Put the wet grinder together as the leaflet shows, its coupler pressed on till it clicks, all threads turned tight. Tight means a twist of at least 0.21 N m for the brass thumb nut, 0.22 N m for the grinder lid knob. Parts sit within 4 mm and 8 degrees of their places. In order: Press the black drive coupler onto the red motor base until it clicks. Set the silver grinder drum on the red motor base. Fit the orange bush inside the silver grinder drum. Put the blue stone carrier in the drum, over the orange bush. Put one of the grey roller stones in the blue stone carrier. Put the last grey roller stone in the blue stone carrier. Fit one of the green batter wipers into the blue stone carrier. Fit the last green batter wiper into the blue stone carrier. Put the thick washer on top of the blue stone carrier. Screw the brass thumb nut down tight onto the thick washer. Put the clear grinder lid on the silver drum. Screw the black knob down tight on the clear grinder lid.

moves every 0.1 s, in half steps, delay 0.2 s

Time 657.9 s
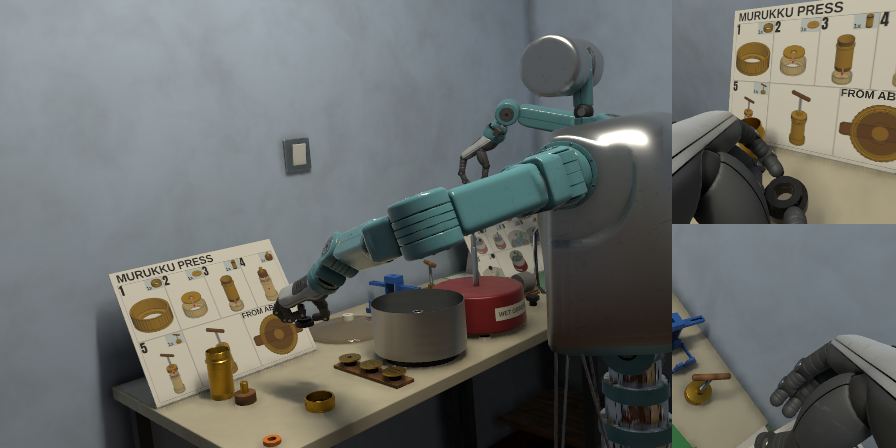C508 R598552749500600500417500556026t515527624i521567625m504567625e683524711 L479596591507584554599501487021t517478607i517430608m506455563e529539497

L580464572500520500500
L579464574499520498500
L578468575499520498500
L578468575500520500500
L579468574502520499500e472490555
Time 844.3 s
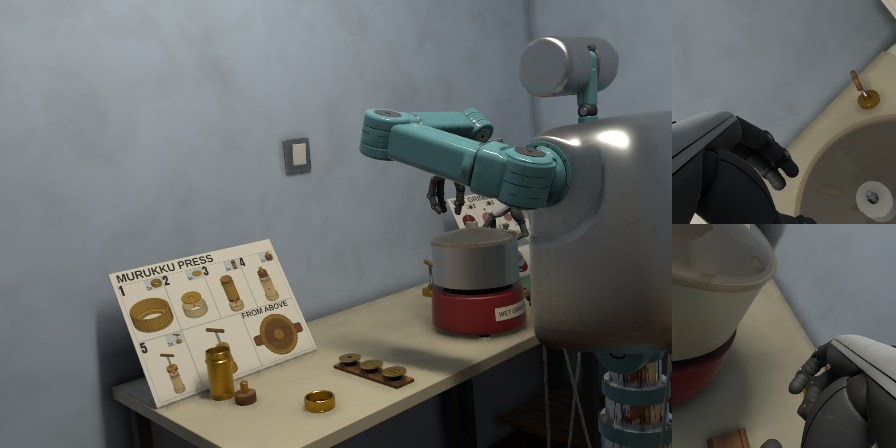C508 R612596710499600494402501522030t516516607i516579607m506544574e706536701 L559557665498600502557502418036t515480625i524429625m506429626e520509592

R544580474507492498500 L386484472497520500500
R531564479504496498500 L385488474498520499500e466520412
R516538488 L385492477498520499500
L385494480500520500500
L388496482500520500500
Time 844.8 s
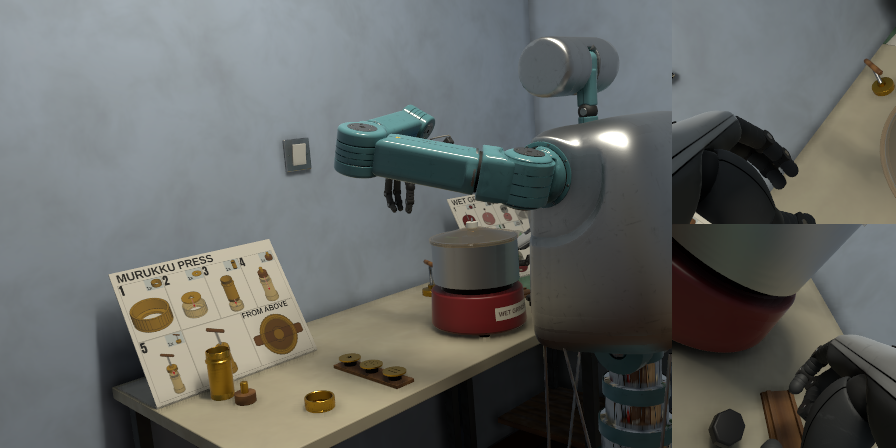C508 R622614704501600500401501516030t516516607i516579607m506544574e712540697 L530553658500600500542501409035t515478625i524428625m506429626e509515569

L391498485497520500500
L406500489497516500500
L427500492499510502500
L459500496
L486498498
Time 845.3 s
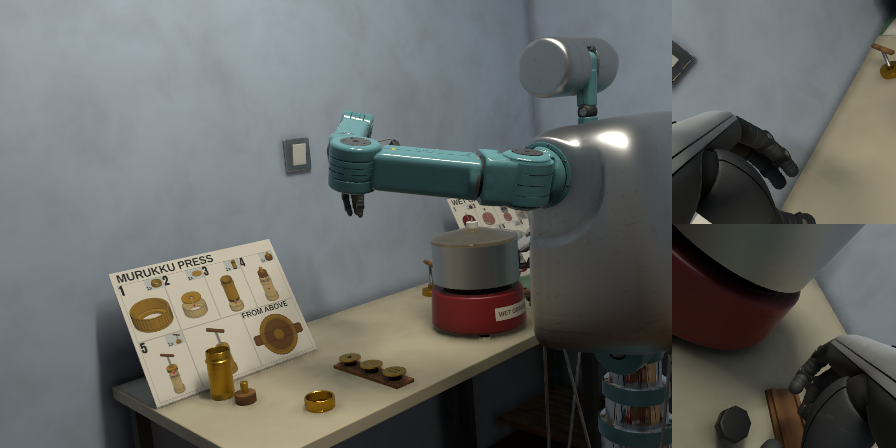C508 R622614704501600500401501516030t516516607i516579607m506544574e712540697 L504552654500600499528499404035t515478625i524428625m506429626e507520560

hold
hold
hold
R500518494499492502500
R498536487500482503500
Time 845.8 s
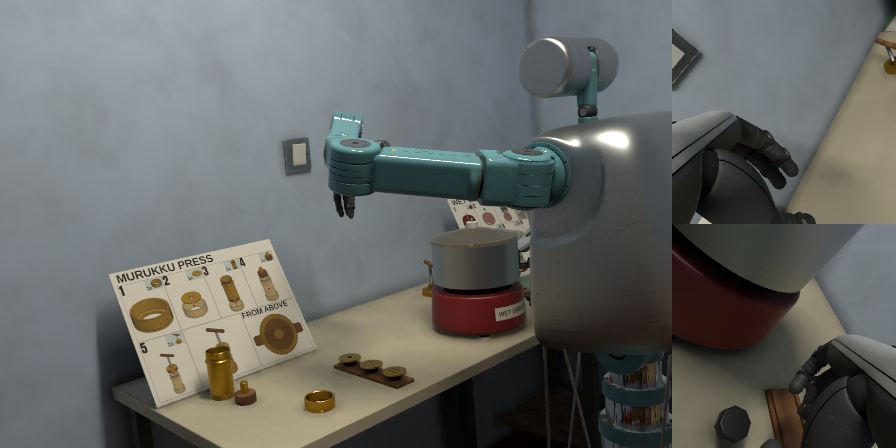C508 R622614704501600500401501516030t516516607i516579607m506544574e712540697 L502552654500600499528499404035t515478625i524428625m506429626e507521560

R496548486500478503500e480508511
R496548486499480502500
R498544490500486500500
R498540493500492500500t500502499i500497500
R500536497t501505499i501495500
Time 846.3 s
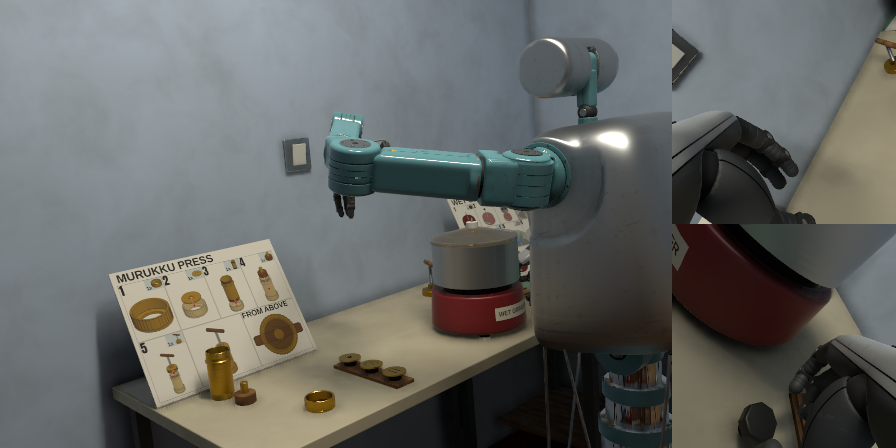C508 R621625701500600500400500501030t516516607i516579607m506544574e708542699 L502552654500600499528499404035t515478625i524428625m506429626e507521560

R500532500500498500500i500495500
R500520500t501505500i500495500
R500508500i500495500
Ri500495500
Rt500502500i500495500
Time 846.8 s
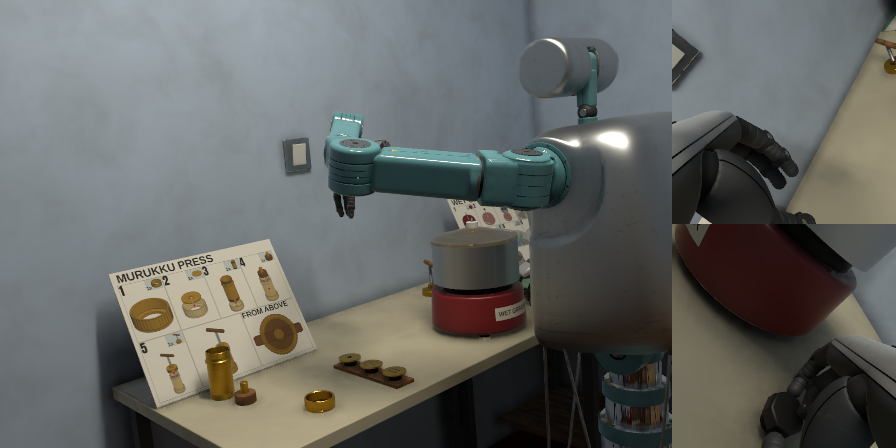C508 R621632700500600500400500498021t517521606i517572607m506544574e705545700 L502552654500600499528499404035t515478625i524428625m506429626e507521560

Rt500497500i500500501
Rt500500499i500498499m500500499
Rt500503499i501496498m500500497
Rt500508498i501492497
Rm500500497
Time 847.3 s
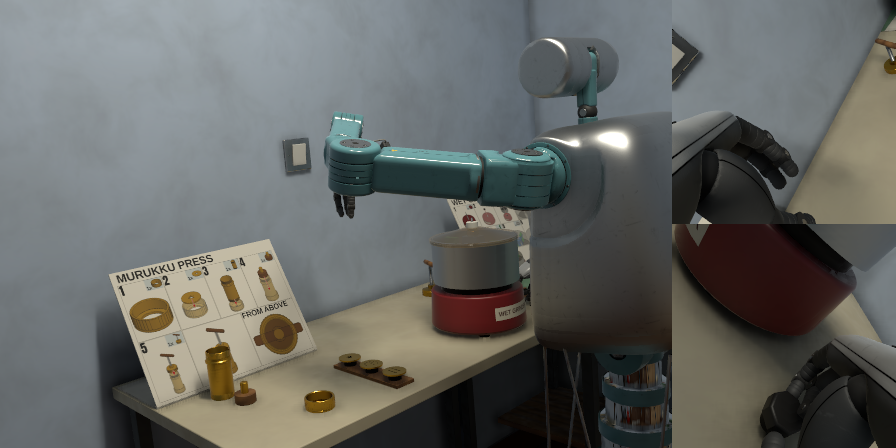C508 R621632700500600500400500499020t517521606i517569607m506544573e705545700 L502552654500600499528499404035t515478625i524428625m506429626e507521560

Rt501507498i501493498m500500497
Ri501493498m500500497
Rm500500497
Rm500500497
hold
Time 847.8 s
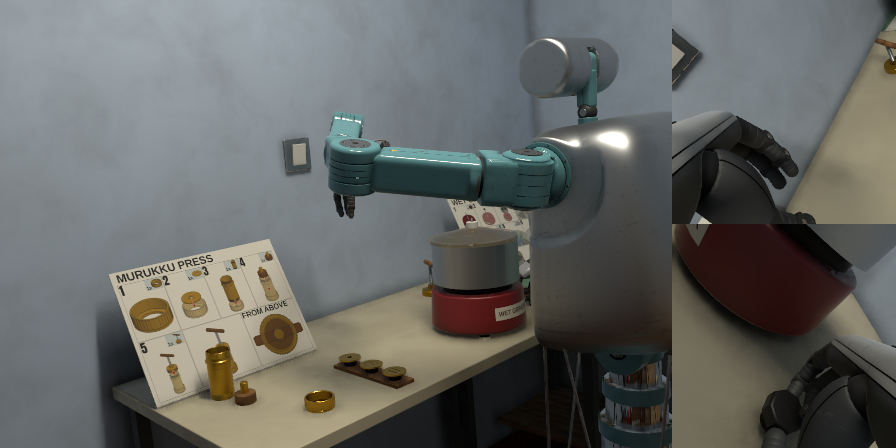C508 R621632700500600500400500499017t517524606i517568607m506544569e705545700 L502552654500600499528499404035t515478625i524428625m506429626e507521560

Rm500500497
R500486500
R499458502m500500497
R493428505
R486408509500496500500
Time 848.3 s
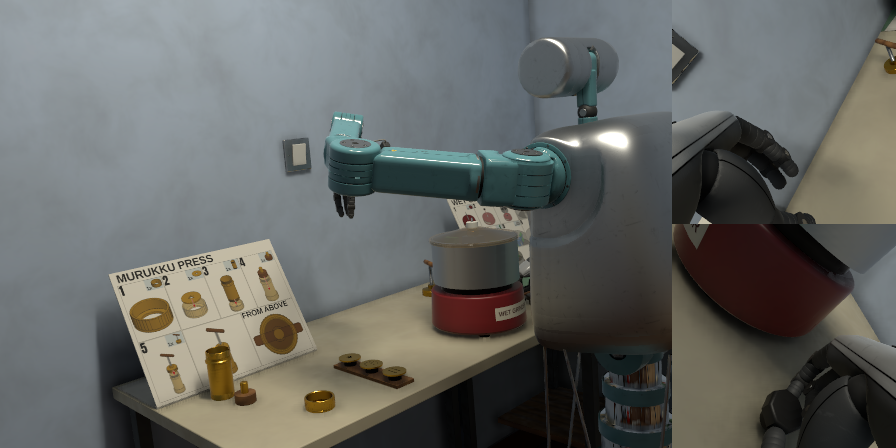C508 R621628700500600500400500499017t517524606i517568608m506544565e707544700 L502552654500600499528499404035t515478625i524428625m506429626e507521560

R481396513500488500500t499505498m500501499
R478392516500474500500
R477388514500464500500
R473388513500460500500e474470515
R471388506500460500500e466466518
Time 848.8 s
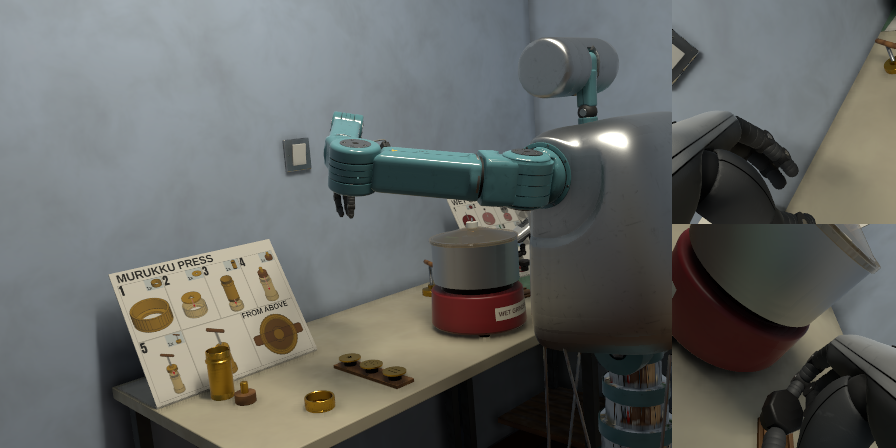C508 R616602704500600500401500483017t517524606i517568608m506545563e708536700 L502552654500600499528499404035t515478625i524428625m506429626e507521560

R464390498500460500500
R455396485498460499500
R445406468498460499500
R439422452498462499500
R432440435500462500500e412472519
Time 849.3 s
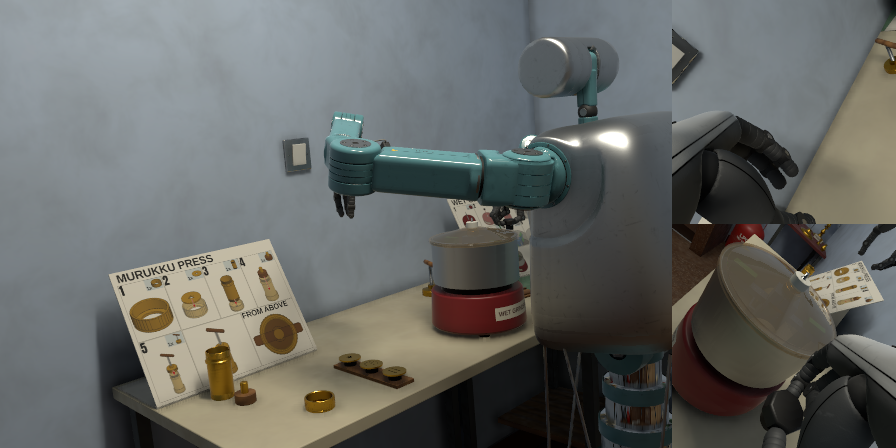C508 R606574701500600500414500449017t517524606i517568608m506545563e695528705 L502552654500600499528499404035t515478625i524428625m506429626e507521560

R426454427500462500500e406470514
R423462425499460502500e396472507
R418470426499462502500
R416476429500462500500
R420486436500468500500
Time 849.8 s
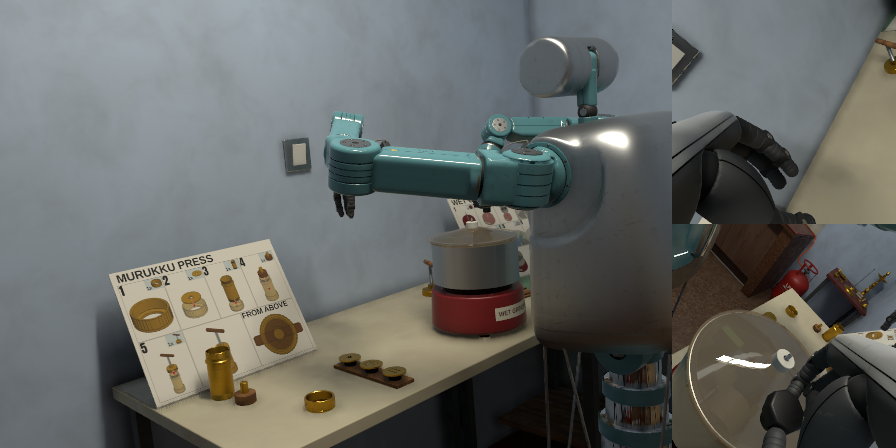C508 R587562683500600500437500423017t517524606i517568608m506545563e670522708 L502552654500600499528499404035t515478625i524428625m506429626e507520560

R431494448499476502500
R455500466499488502500e444492485
R481500486e477494493
R496500499502500501500
hold
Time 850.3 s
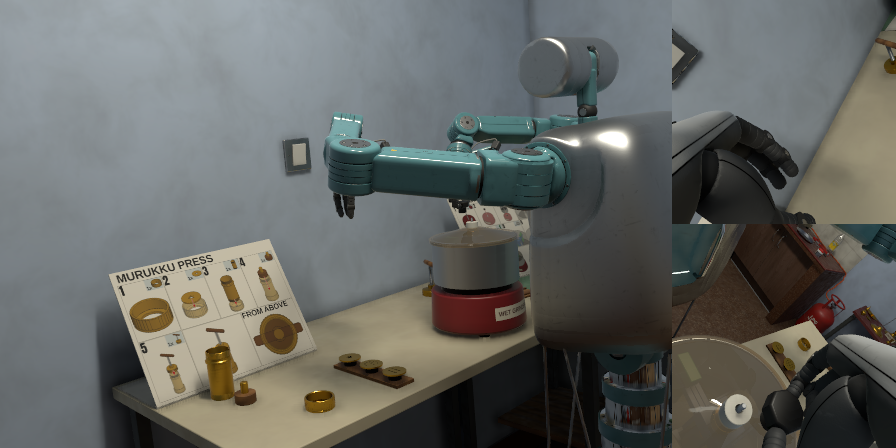C508 R572560672500600499452500412017t517524606i517568608m506545563e650520705 L502552654500600499528499404035t515478625i524428625m506429626e507521560

R500500500
R503500497
R518504489
R531508482
R529512485
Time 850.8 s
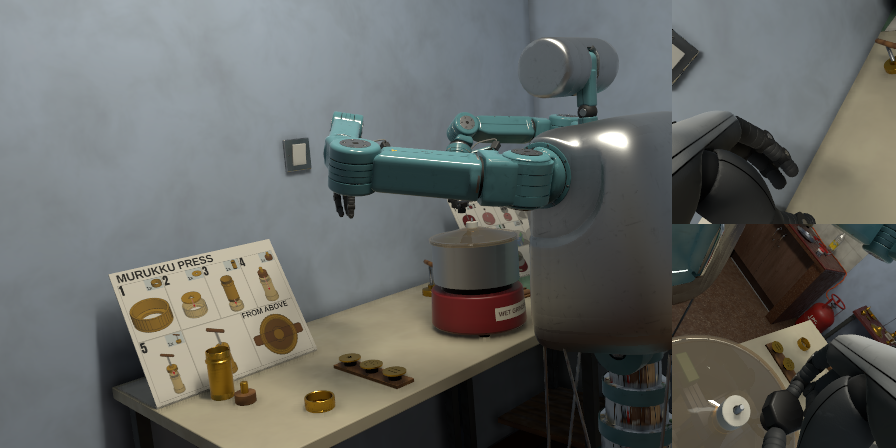C508 R573560671500600500452500412017t517524606i517568608m506545563e651520705 L502552654500600499528499404035t515478625i524428625m506429626e507521560

R515512492
R504514498498500499500
R500514500
R500514500
R500514500
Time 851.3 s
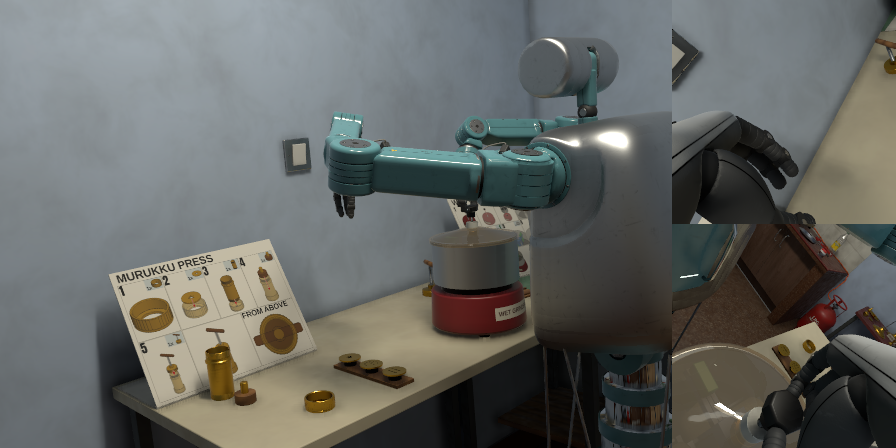C508 R577564669500600500452500412017t517524606i517568608m506545563e655522706 L502552654500600499528499404035t515478625i524428625m506429626e507521560

hold
hold
R500504503500544500500e534478503
R500504503501588498500
R503502503500602500500e562436496 Le500498500
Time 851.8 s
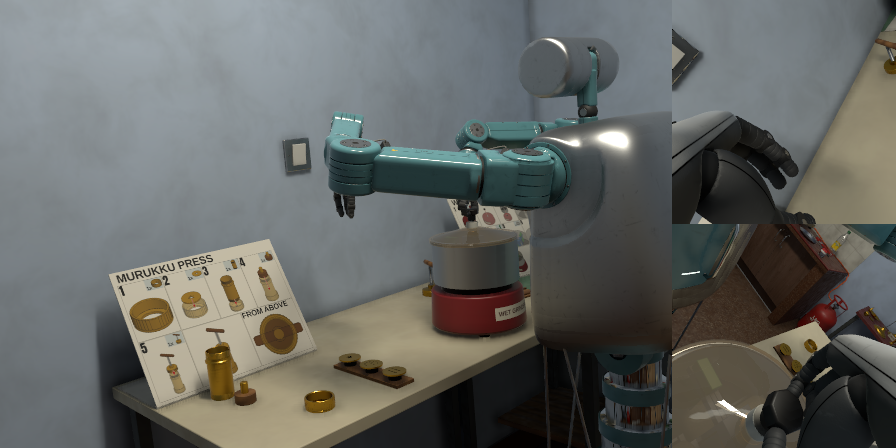C508 R577565669500600500443500418017t517524606i517568607m506545563e657522707 L502552654500600499528499404035t515478625i524428625m506429626e507521560

R502504501500594500500
R502504501500588500500
R503502500500586500500
R503504500500586500500
R503504500500590500500e466480487
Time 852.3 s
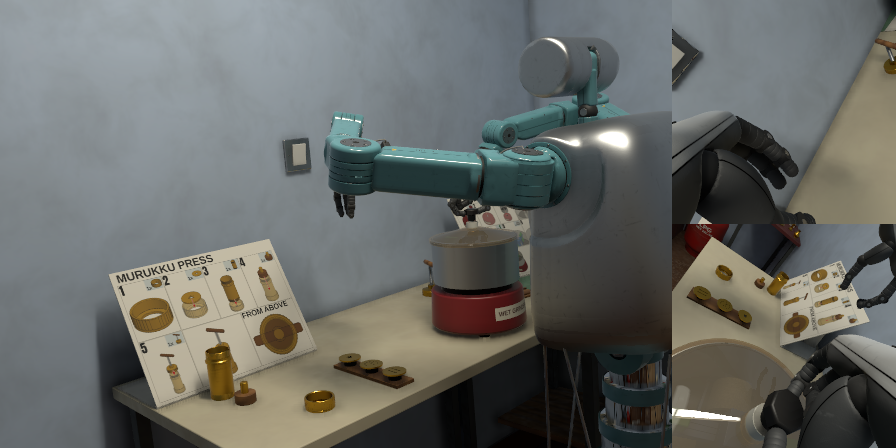C508 R578565670500600500401500487017t516524606i517568607m506545563e667506704 L503552654500600499528499404035t515478625i524428625m506429626e507520560

R503504500500604500500
R501504498500614500500
R501504498501618498500
R501504498501618498500e393468444
R500504497501620498500
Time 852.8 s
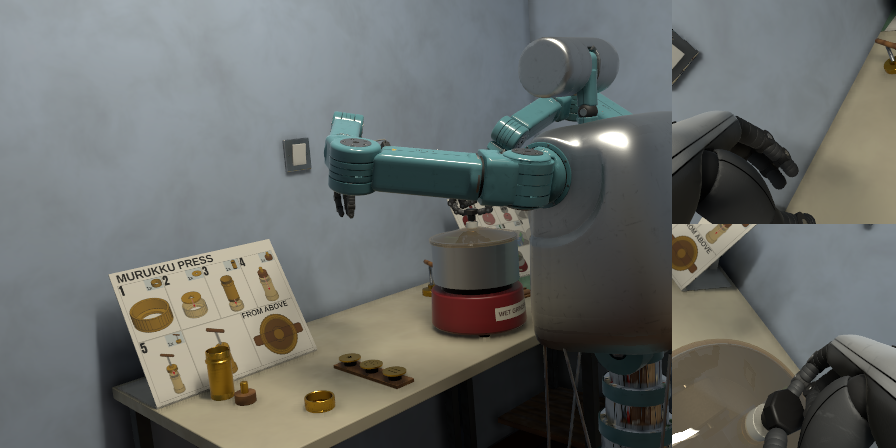C508 R579565669500600499429501571017t516524606i517568607m506545563e652498698 L503552654500600499528499404035t515478625i524428625m506429626e507520560

R500504497501620498500e400482432
R500504497501618498500e413486432
R500502497503618497500
R498504496500618497500e435502443
R497504497500600497500t501503499i501496499e454498452
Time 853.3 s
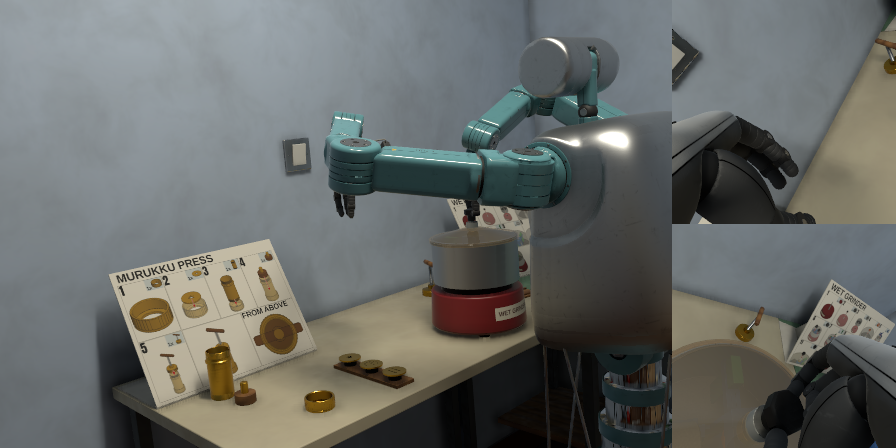C508 R579565669499600500526501597017t516524606i517568607m506545563e629494682 L503552654500600499528500404035t515478625i524428625m506429626e507520560

R498502499501560498500t500501500i500499500
R500502500500504500500t500499500i500501500
R500504503498442499500t500498500i500501500
R500504503498400499500t500497500i500501500
R500502503500384500500t499497500i500502500e559482538
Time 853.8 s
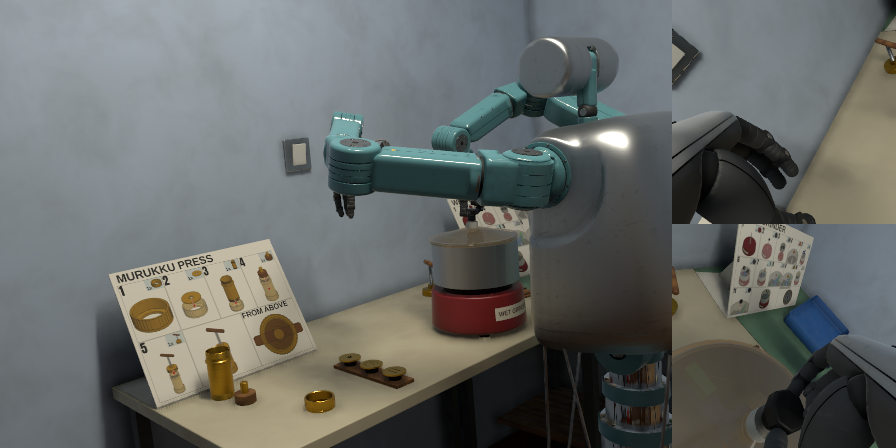C508 R579565668500600500553500585019t516523606i517570607m506545563e625493677 L502552654500600499528499404035t515478625i524428625m506429626e507520560

R500500503499382502500t497495500i499506500m500499504
R500498503500382500500t499494500i499505500m500500506e583498557
R500498503500384500500t501497500m500500506
R499500502500384500500m500500506e598524564
R499502502499384502500t501501500m500500505
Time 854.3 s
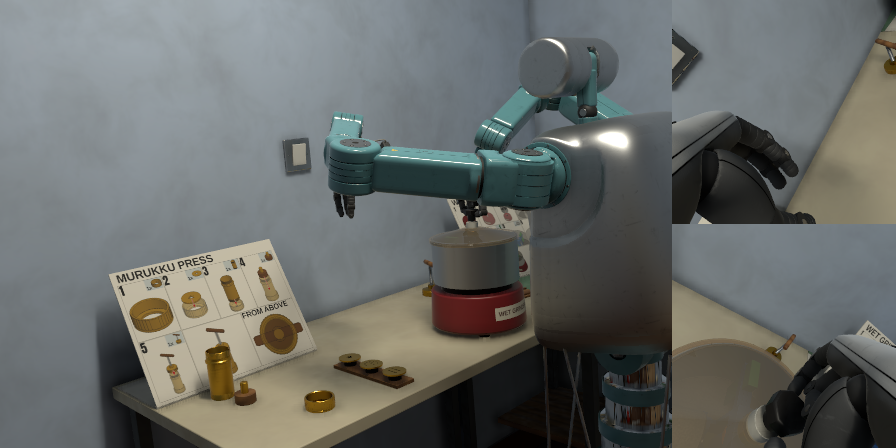C508 R579565669500600500453500588028t515517607i516576608m506544568e644492690 L502552654500600499528499404035t515478625i524428625m506429626e507520560

R497500503499386502500t501501500m500499504e596544552
R497500503500392500500m500500502e579534534
R496502502500402500500m500500503
R496500499499412502500
R496500502499416502500
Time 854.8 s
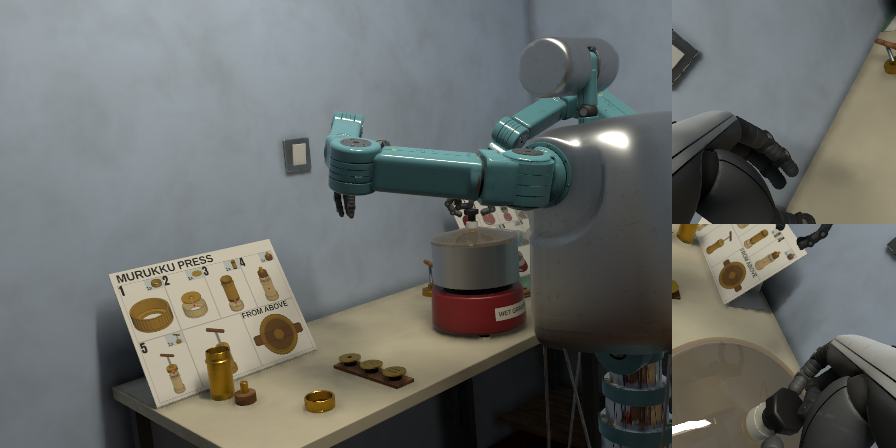C508 R578565669500600500401500511027t516518606i516576608m506543573e665501701 L503552654500600499528499404035t515478625i524428625m506429626e507520560

R496500502500414500500e498584530
R496502499500412500500e479608530
R498504499500402500500e453602517
R498502499500390500500
R498502496500382500500
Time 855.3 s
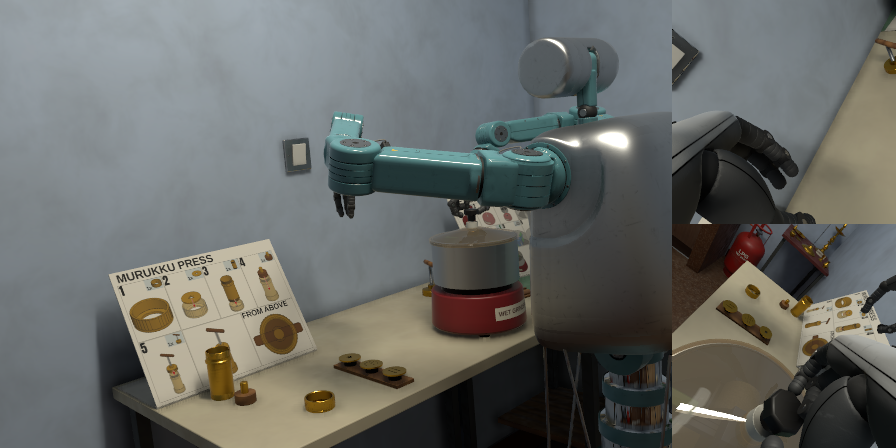C508 R577565670500600500422500438027t516518606i516576608m506543574e663521708 L502552654500600499528499404035t515478625i524428625m506429626e507520560

R497502495502380501500t500501500i500498500
R500502494503380500500t501505500i501495500e396510465
R500502494503384500500
R501502496501418498500i501495500
Rt500502500i500495500
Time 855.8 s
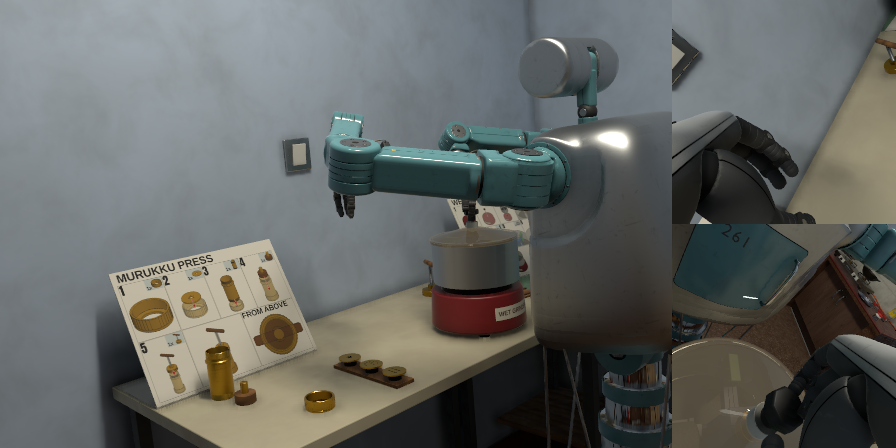C508 R577565669499600499514499401021t517521606i517572608m506543574e639529701 L502552654500600499528499404035t515478625i524428625m506429626e507520560

R502502501504492498500i500495500
Rt499497500i500499500
Rt500500499i501497498m500500498
R500502503501516498500t500504498i501495497m500500497
R500502503500560500500i501494497m500500497e551494526
